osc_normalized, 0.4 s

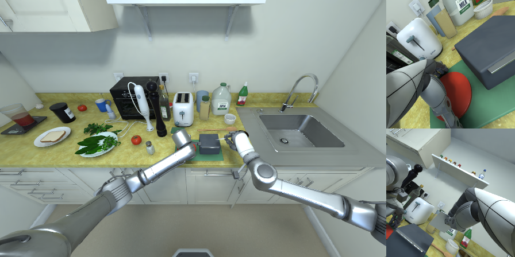R 587 -167 197, 78 25 -57, 54 17 82, 0, tips 18 45 133, 18 55 135, 7 48 68, -11 46 60. L 672 33 13, 0 -2 -100, -100 0 0, 104, tips 7 25 126, 25 -127 125, 6 -129 125, -11 -128 123. Base. Head 0 41. Camera 139 -1 656, 75 0 -66, 0 -100 0

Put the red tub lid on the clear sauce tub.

[0.000, 0.000, 0.000, 0.000, 0.000, 0.000, 1.00, 0.000, 0.000, 0.000, 0.000, 0.000, 0.000, 0.000, 0.000, 0.000, 0.000, 0.000, 0.000, 0.004, 0.001, 0.009, 0.000, 0.000, 0.000, -1.00, 0.001, -0.032, 0.014, 0.000, 0.019, 0.005, 0.000, 0.006, 0.000, 0.000, 0.000, 0.000, 0.000, 0.000, 0.000, 0.000, 0.000]
